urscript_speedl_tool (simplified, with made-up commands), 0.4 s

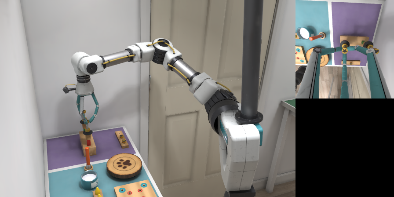R -277 682 1201, 0 100 0, 15 0 99, 16, tips 0 -15 198, 13 8 199, -11 6 199. Base. Camera 1664, 1 42 91, 100 -2 0

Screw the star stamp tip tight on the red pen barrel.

speedl(in_tool([0.004, -0.002, 0.000, 0.01, 0.00, 1.04]), a=5)
rq_move(251)
set_thumb([0.000, -0.040, 0.012])
set_index([0.054, 0.028, 0.022])
set_middle([-0.051, 0.028, 0.023])
set_base([0.000, 0.000, 0.000])
